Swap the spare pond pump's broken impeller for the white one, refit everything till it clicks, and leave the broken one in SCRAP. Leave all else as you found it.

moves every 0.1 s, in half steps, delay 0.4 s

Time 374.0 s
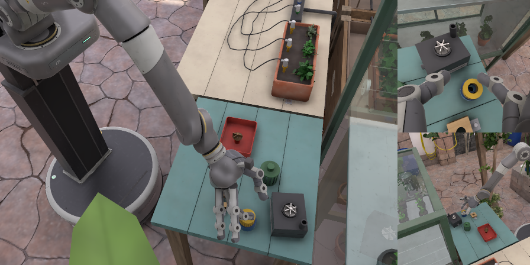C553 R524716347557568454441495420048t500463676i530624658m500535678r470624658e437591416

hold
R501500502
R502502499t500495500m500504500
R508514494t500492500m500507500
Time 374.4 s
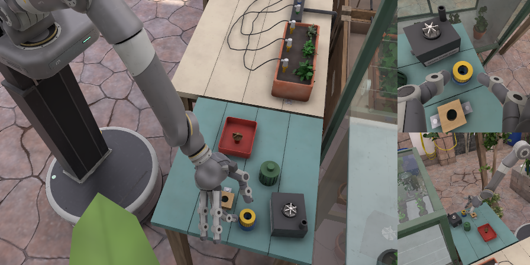C553 R516719347555569453439495421048t500463676i530624657m500535678r470624657e435589414

R516530488t500493500
R519540485
R517542487
R513538490
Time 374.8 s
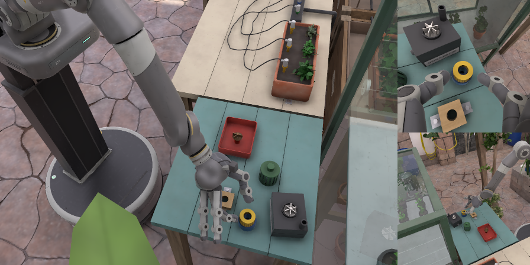C553 R517720347555569453439495421052t500462676i530624657m500537678r470624657e435589414

R508532494
R503518498
hold
hold
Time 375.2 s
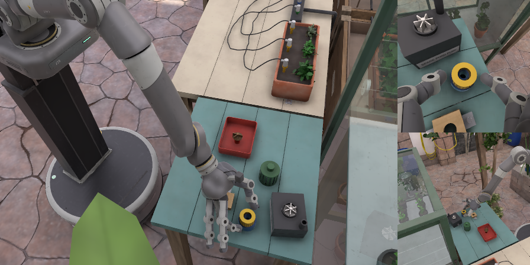C553 R521728344555569453439495421062t500456676i530624657m500541678r470624657e438598412

hold
Rt500504500m500496500
Rt500505500m500495500
Rt500505500
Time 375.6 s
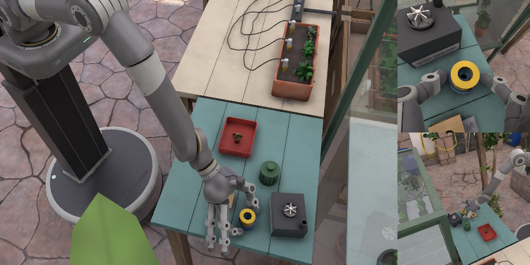C553 R521732344555569453439495421062t500456676i530624657m500541678r470624657e439603411

Rt500505500m500495500
Rt500505500m500495500
Rt500505500m500495500
Rt500501500m500499500
Rt500512497i500497503m500481495r500497503
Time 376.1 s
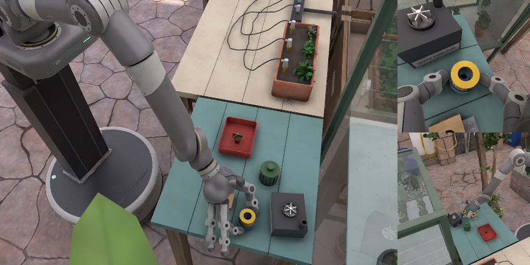C553 R521732344555569453439495421053t500460676i530624657m500537678r470624657e439602411

Rt500524492i500493506m500463486r500493506
Rt500533487m500451477r500493506
R500498500i500492506m500453478r500492506
R500484500t500533488i500492506m500451477r500492506
R500466500i500492506r500492506
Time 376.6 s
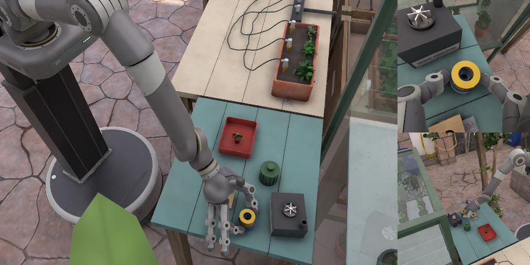C553 R521732344555569453439495421047t500463676i530624658m500534678r470624657e439602411

R508444501i500492505r500492505
R520430503501498502500i500492505r500492505
R542428503501496502500i500493504r500492505
R564436504500494500500i500493504r500492505
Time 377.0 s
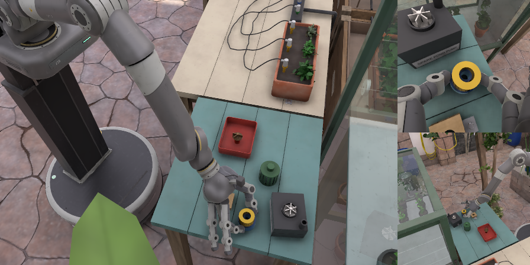C553 R521730344555569453439495421044t500466675i530615665m500533678r470615665e439601411

R578446506500492500500
R582458505500494500500i500495502r500497501
R580470506500494500500
R570482506500494500500i500496502r500499500
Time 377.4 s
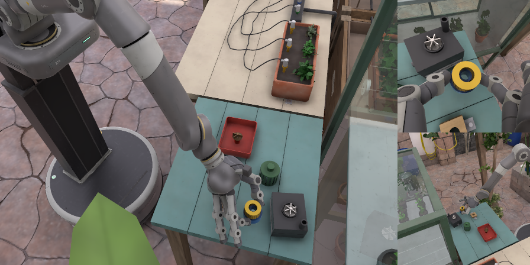C553 R526717344555570454440495420044t500466675i530605671m500533678r470605671e438593415

R544504504499496498500i500496502r500497501
R518520501499498498500r500496502
R503516498
R499506498
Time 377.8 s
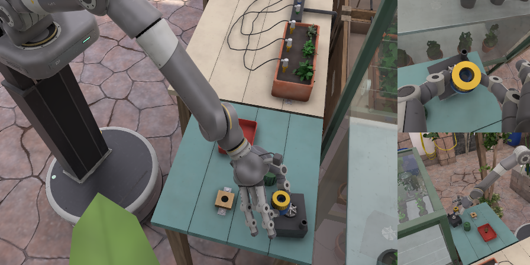C553 R544707345557570457444495417044t500466675i530598675m500533678r470599675e442596420

hold
hold
R500508500498500501500
R501518502498500504500
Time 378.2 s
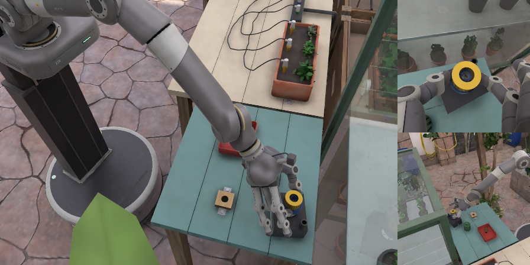C553 R550709346558570458446495416044t500466675i530595676m500533678r470596676e445602420

R501522502498500504500
R503522500
R500522500498500501500
R500518500
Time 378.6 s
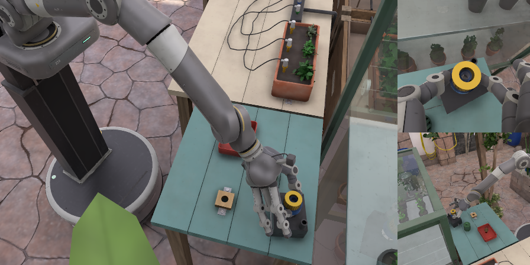C553 R550710346558569458446494416044t500466675i530595676m500533678r470595676e445602420

R501510502
R500504500
hold
hold
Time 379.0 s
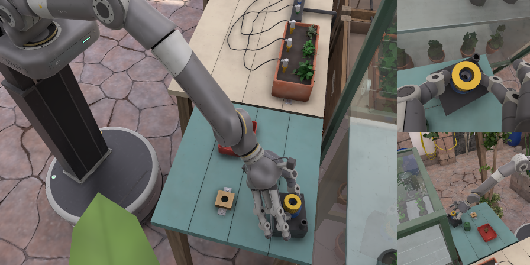C553 R550715346557570457446492416044t500466675i530595676m500533678r470595676e447606422

R500508500
R500518500
R498524501
R497530500
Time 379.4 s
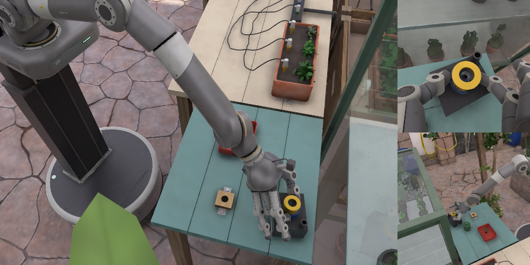C553 R550717346557570457446492416044t500466675i530595676m500533678r470595676e448608422

R497532500
R497528500
R499518498
R500508500
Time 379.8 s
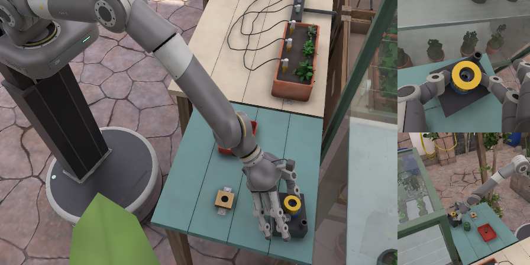C553 R551717346557569457446492416044t500466675i530595676m500533677r470595676e448609421

R500500500
R500492500
R500492500
R500492500
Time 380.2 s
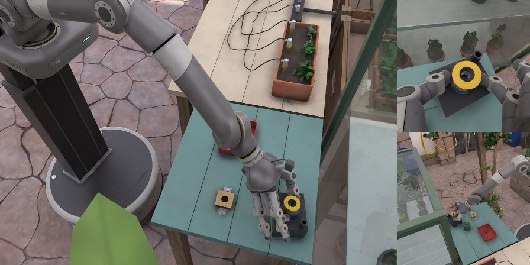C553 R550717346558569457446492416044t500466675i530595676m500533677r470595676e448609421

hold
hold
R500492500500500500500t500517496m500473492
Rt500501500m500499500
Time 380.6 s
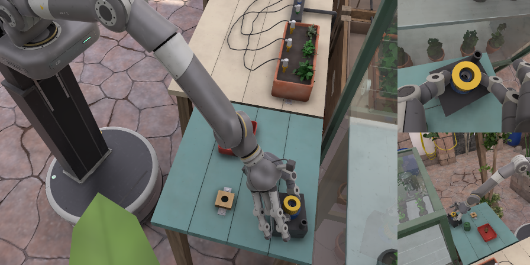C553 R550717346556570457446492416044t500466675i530595676m500533678r470595676e448608422

Rt500499500m500501500
R500494500500500500500t500498500m500502500
Rt500497499m500502499
R497498500m500502500
R497488500t500498500m500502500
R498470501i500509496m500502500r500508496
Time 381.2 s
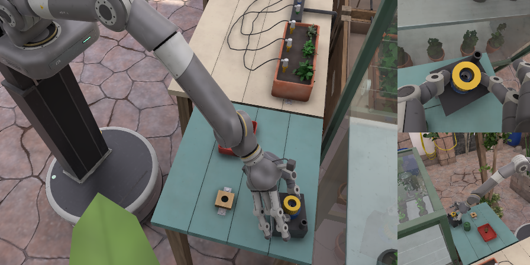C553 R550716346556571457446492416048t500464675i530595676m500535678r470595676e448608422

R498446504t500498501i500517491r500517491
R495434514502498499500i500521487r500517490
R482456542501496494500i500518487r500515490
R470486569501494492500i500512491r500511491
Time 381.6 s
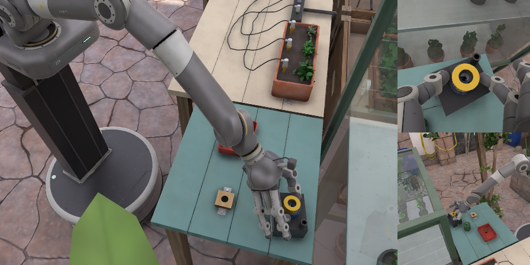C553 R551714346556571457446492416053t500461675i530595676m500537678r470595676e447606422

R465506582500492490500t500499500i500508493r500511491e475448504
R465514585500490490500i500505496
R464518588501490489500r500505496
R465518582501492489500
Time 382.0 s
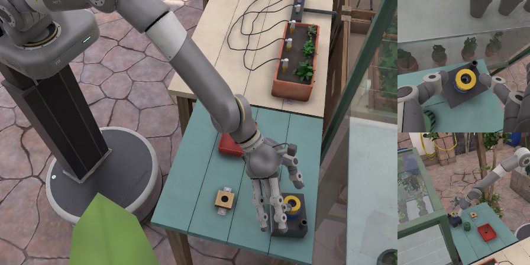C553 R549703350559569458447493415056t500460676i530615665m500539678r470613667e444594424

R470526573500492490500
R476534561500494493500
R486534534502496496500
R494530512502498499500
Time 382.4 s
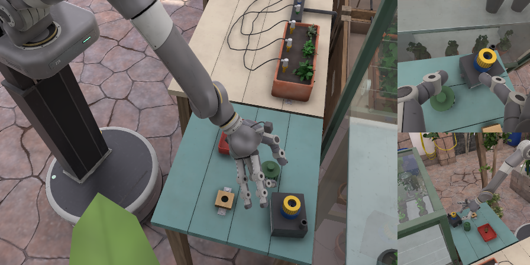C553 R541705369567564462452497412056t500459676i530624657m500539678r470623658e439584424

R498518501
hold
R500500500
hold
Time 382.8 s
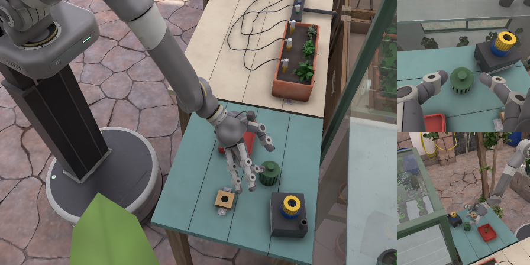C553 R536711382572560465456500410057t500459676i530624657m500539678r470624657e438585423

hold
hold
R508512497t500495500m500506500
R517526492
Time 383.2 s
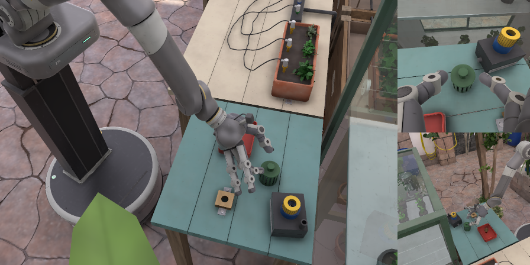C553 R536713383572560465456500410057t500459676i530624657m500539678r470624657e439586422

R520538490
R520540490
R515536493
R509528495
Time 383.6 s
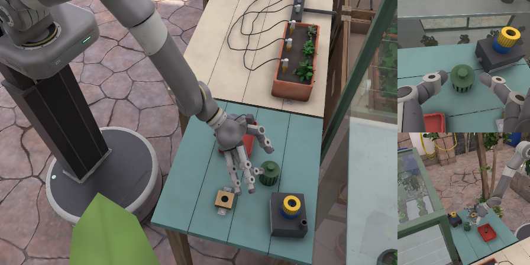C553 R536714382572560465456500410058t500458676i530624657m500540678r470624657e439587422

R504514499
R500504500
hold
hold
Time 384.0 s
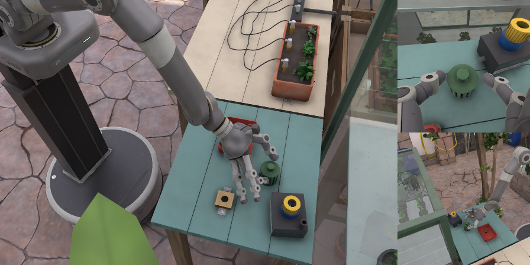C553 R540723380572561465457500410067t500454676i530624657m500544678r470624657e443596420

Rt500504500m500496500
Rt500505500m500495500
hold
Rt500505500m500495500
Rt500505500m500495500
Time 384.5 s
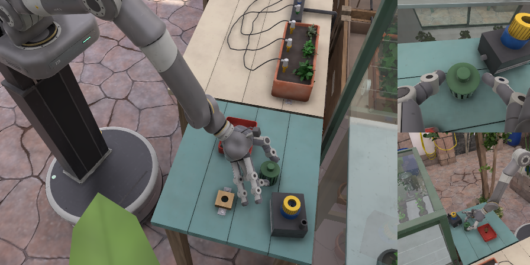C553 R541725380572560465457500410067t500454676i530624657m500544678r470624657e443598420

Rm500495500
Rt500506499m500490498r500499501
Rt500518496i500497503m500471492r500494505
Rt500530491i500493506m500455482r500493506
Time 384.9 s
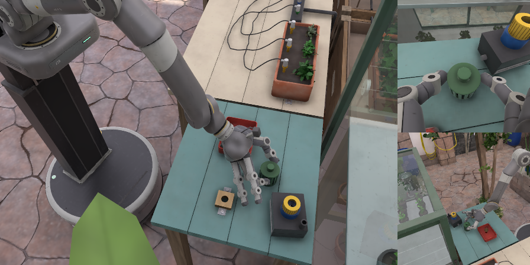C553 R541725380572561465456500410057t500459676i530624657m500539678r470624657e443598420

Rt500533488i500491508m500452479r500492506
R498498501t500535488i500492506m500451478r500492506
R498482501i500491506m500450478r500492506e499486508
R500462500i500494504r500492505e493470510
R500438500i500498501r500492505e484452512
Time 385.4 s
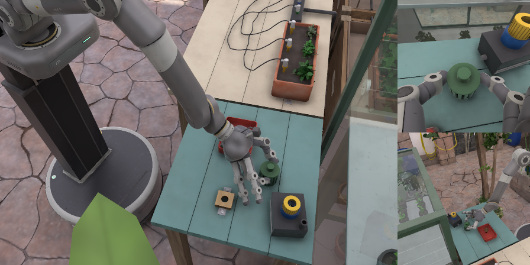C553 R541725380572561465456500410052t500461676i530620661m500536678r470619662e443598420

R501418494r500492505e477440515
R504410482500502500500r500492505e473440514
R509414465500504500500r500492504e473450508
R516432439500506500500e482474496
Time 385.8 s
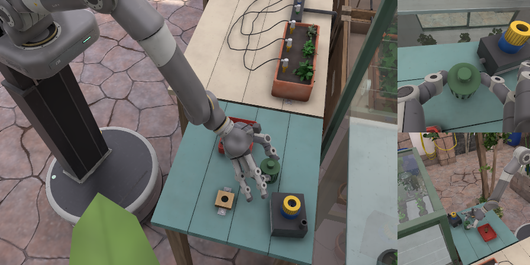C553 R541719380572560465456500410051t500462675i530605672m500536678r470609669e442595421

R522448420500508500500e490496487
R524460413500508500500i500505497r500496502e497510482
R524466413500508500500
R523474415500510500500
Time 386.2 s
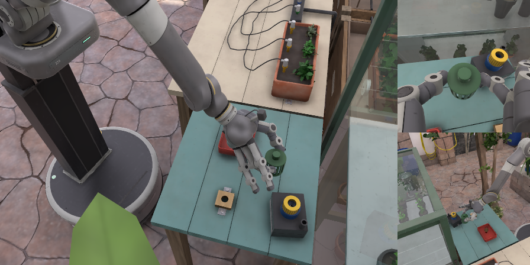C553 R542700374571560464455500411051t500462675i530603674m500536678r470599674e437582424

R519486423500508500500
R512506453499504498500
R505522481499502498500
R502518496
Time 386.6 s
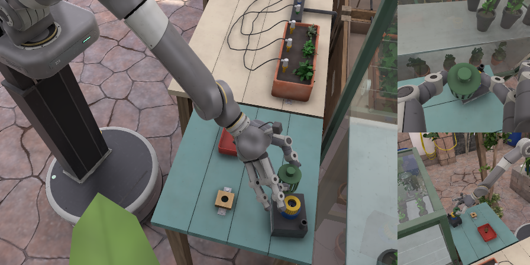C553 R548692355568560459449500414051t500462675i530606672m500536678r470595676e436584420

hold
hold
hold
hold
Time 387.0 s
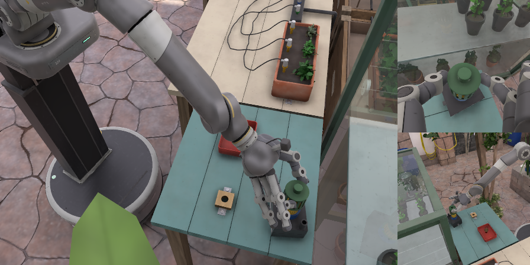C553 R550694346567561457446500416051t500462675i530607671m500536678r470594677e437590416

R502508503
R502516503497500500500
R503524500
R501528502
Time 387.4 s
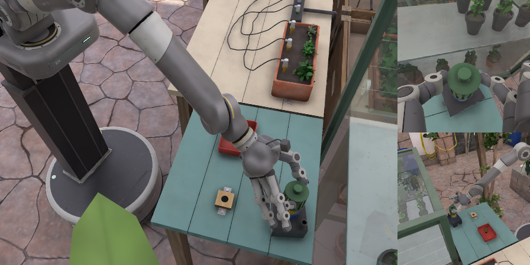C553 R550694346567560457446500416051t500462675i530607671m500536678r470594677e437591416

R500528500
R500528500
R500530500
R500524500
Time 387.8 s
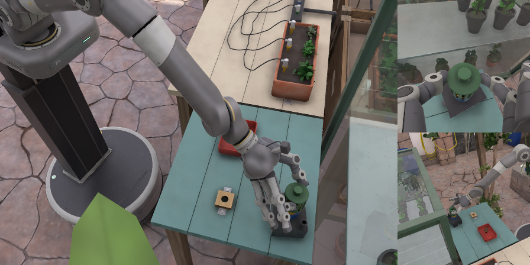C553 R551698346567560457446499416051t500462675i530607671m500536678r470594677e439593416

R500514500
hold
hold
R497500500
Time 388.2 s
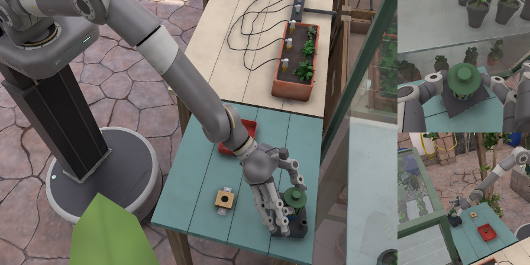C553 R551704346568559456446499416051t500462675i530607671m500536678r470594677e440598415

R494490499
hold
R499494498
R500498500
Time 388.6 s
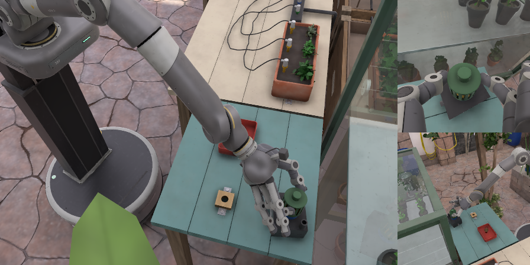C553 R551704346568559456446499416051t500462675i530607671m500536678r470594677e441598415

hold
hold
R500504500
R498510501
R498512501
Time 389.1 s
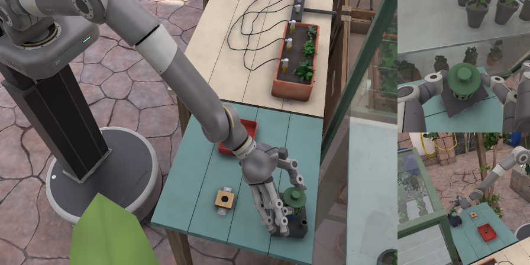C553 R550703346567560456446499416051t500462675i530607671m500536678r470594677e440597415

R500512500
R500508500
hold
hold
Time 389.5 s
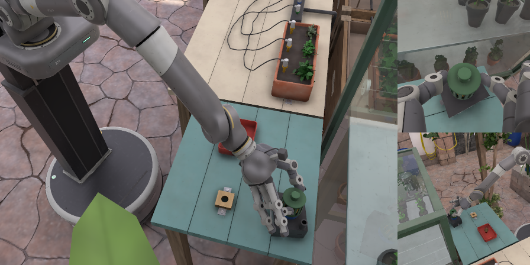C553 R550704346567560456446499416051t500462675i530607671m500536678r470594677e440598415

hold
R500510500
R500520500
R500526500
R500526500
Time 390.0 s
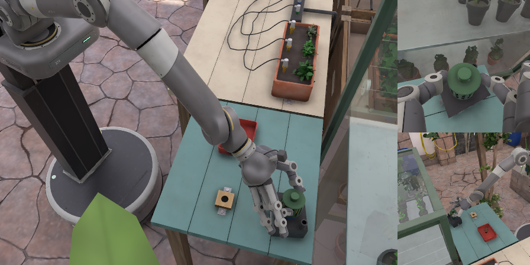C553 R550706346568560456446499416051t500462675i530607671m500536678r470594677e440599415

R498524501
R498528501
R498530501
hold
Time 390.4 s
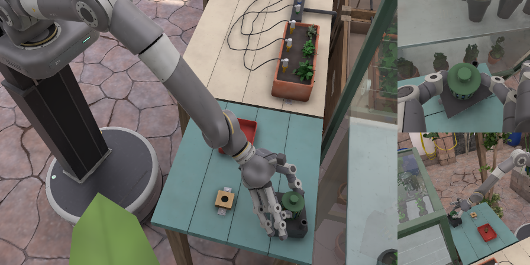C553 R550710346568559456446499416051t500462675i530607671m500536678r470594677e441601414

R498518501
R498508501
R498498501
R498490501
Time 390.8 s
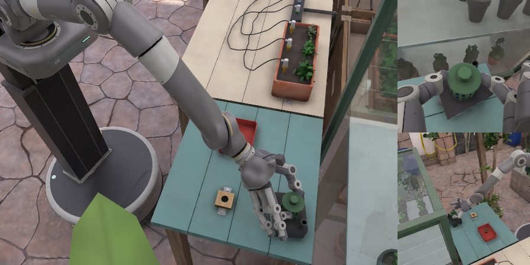C553 R550710346568558456446499416051t500462675i530607671m500537678r470594677e441603413

R498490501
hold
hold
R498490501500500500500t500518495m500473492
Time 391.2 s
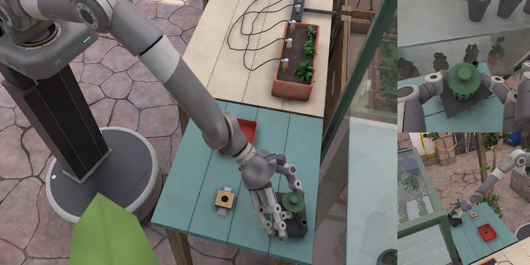C553 R550710346568560456446499416051t500462675i530607671m500537678r470594677e441602414

Rt500500499m500499500
R498490501498500501500t500498500m500501500
Rt500498500m500502500
R500492500500500500500t500497500m500503500
R498496501t500493500i500505497m500507500r500509496
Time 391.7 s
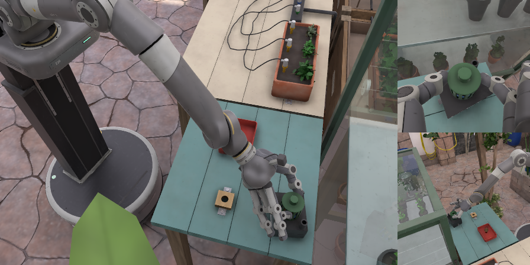C553 R550710346567560457446499416052t500462675i530607671m500537678r470594677e441602414

R494486502t500484500i500511492m500515499r500517491
R488470507t500487501m500512500r500517490
R477448515i500506495m500507500r500515490
R463434524t500497500i500505495r500513490
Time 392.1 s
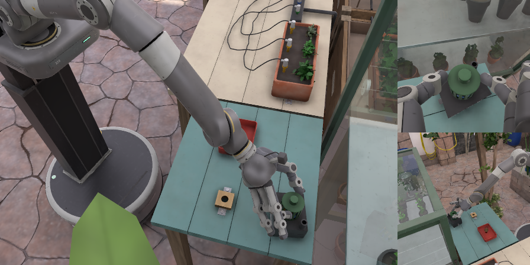C553 R550708346567560456446499416059t500458675i530607671m500541678r470595677e441601415

R450432531i500507494r500511491
R442436537i500508493r500508493e462416529
R441442538
R447448536
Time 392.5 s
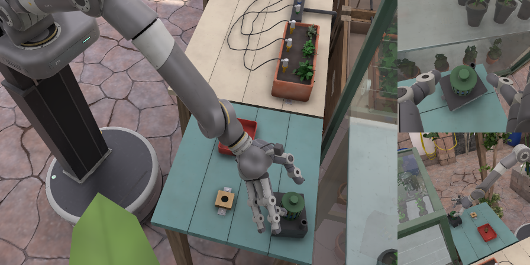C553 R546700349567560456446499416084t500445676i530616664m500553678r470615665e439593416

R460460526
R474474515
R488490507
hold
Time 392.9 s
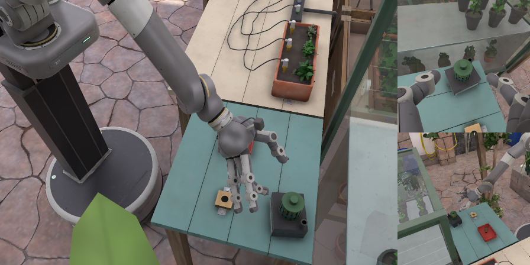C553 R534686357567560456446499416085t500445676i530624658m500553678r470624657e430575422

hold
hold
hold
hold
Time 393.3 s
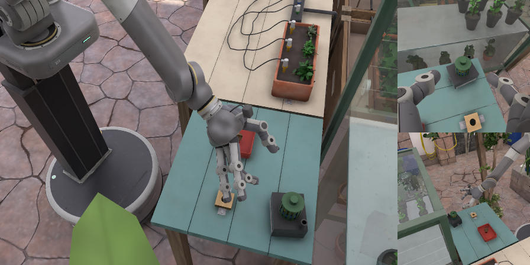C553 R529681360567560456446499416085t500445676i530624657m500553678r470624657e425567425

hold
hold
hold
hold
